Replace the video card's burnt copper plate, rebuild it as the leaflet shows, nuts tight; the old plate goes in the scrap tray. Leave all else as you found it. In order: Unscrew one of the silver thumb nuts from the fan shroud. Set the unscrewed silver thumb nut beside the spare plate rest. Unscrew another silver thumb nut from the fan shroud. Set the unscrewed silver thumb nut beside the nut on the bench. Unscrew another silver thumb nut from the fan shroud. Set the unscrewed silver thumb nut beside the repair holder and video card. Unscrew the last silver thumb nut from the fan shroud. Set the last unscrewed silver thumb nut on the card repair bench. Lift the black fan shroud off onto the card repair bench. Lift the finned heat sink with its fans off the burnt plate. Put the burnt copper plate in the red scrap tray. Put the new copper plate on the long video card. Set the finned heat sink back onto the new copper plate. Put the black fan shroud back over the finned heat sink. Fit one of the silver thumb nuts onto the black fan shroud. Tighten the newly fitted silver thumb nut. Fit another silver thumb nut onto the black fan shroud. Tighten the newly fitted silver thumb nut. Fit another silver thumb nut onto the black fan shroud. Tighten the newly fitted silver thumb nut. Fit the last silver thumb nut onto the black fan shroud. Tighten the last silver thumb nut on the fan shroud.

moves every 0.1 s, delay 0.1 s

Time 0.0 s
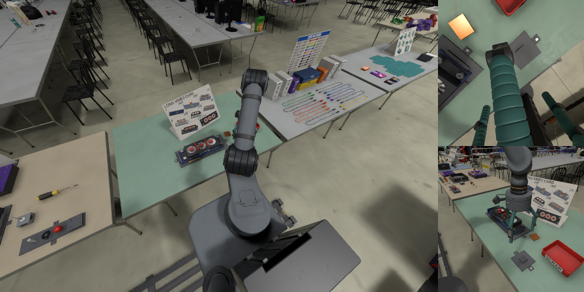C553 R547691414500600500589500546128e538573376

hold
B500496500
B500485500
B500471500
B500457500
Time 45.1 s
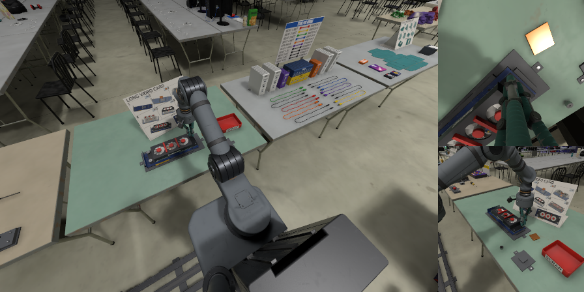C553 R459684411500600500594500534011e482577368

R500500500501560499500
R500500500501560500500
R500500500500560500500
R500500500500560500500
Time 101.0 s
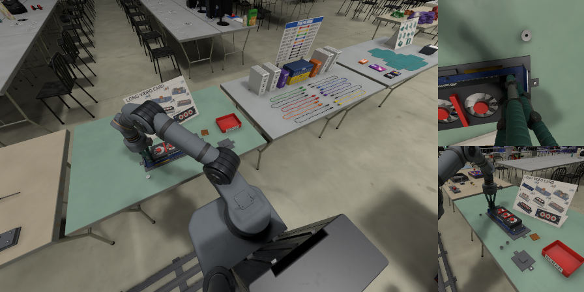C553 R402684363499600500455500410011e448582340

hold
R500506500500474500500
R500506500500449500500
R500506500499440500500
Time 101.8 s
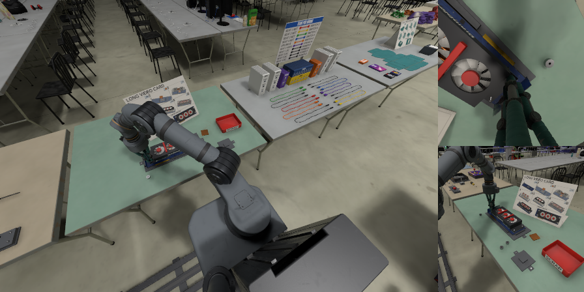C553 R402684362500600500553500415011e448583340

R501506501500438500500
R501506501500439500500
R501506501500439500500
R501506501500439499500
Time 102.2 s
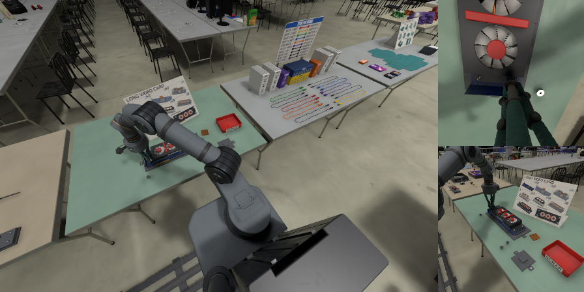C553 R402684362499600501599501489011e448583340

R501506501500439499500
R501506502499438499500
R500506502499438500500
R500506502500439500500
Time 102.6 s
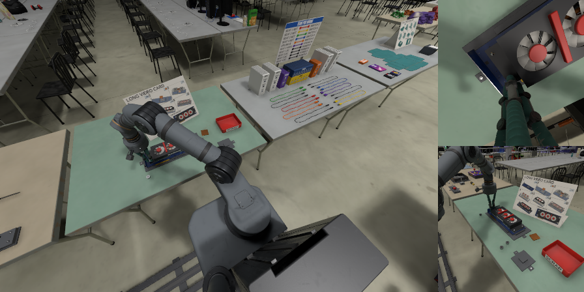C553 R402684362500600500571500570011e449584340

R500506502500439500500
R500506502500439500500e503506502
R500506502500439500500
R500506502500438500500
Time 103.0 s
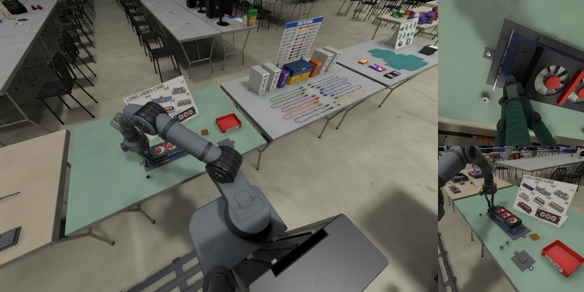C553 R402684362500600500490500599011e449584340

R500506501500438500500
R499506501500439500500
R499506501500439500500
R499506501500438500500
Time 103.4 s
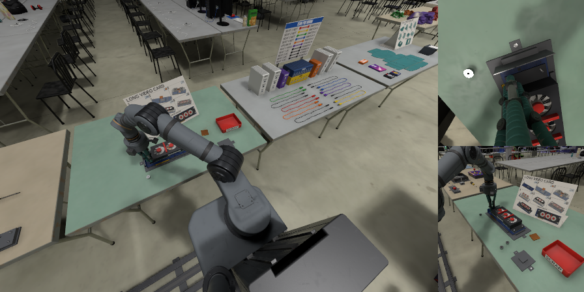C553 R402684362500600500416500554010e449585341

R499506501500439500500
R499506501500439500500
R500505501500443500500
R500501500500463500500
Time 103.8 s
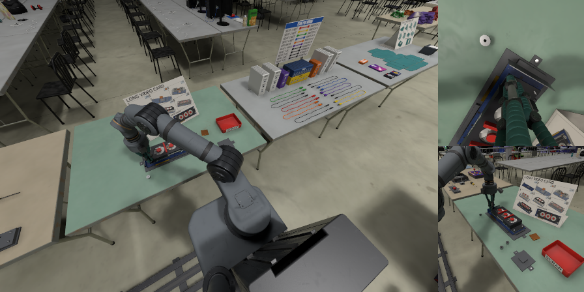C553 R402684362500600500405500468011e449585341

R500498500500490500500
R499497500501521500500
R500497500501545500500
R500499500500555500500e501501501
